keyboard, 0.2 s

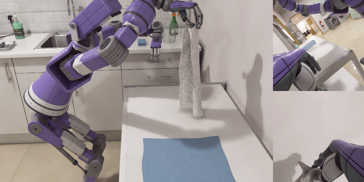R 242 278 1144, 48 85 -21, 84 -51 -16, 1, tips 8 34 124, 25 49 125, 3 52 126, -12 50 123. L 89 599 1621, -3 97 -25, 12 25 96, 45, tips 15 -17 124, 21 -77 125, 4 -77 125, -12 -77 122. Camera 712, -1 45 89, 100 3 0

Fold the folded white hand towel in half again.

R> d20 r1 s16 e8 l2 x1 ring -1 1 1 L> x1
